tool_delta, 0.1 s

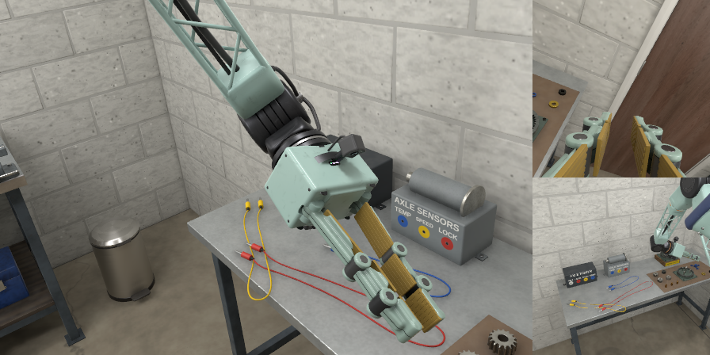R 121 417 413, 41 45 -79, -77 -28 -57, 30. Base. Camera 786, -5 47 88, 99 11 0

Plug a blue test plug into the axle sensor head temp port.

R468475493496488500500 B500500500
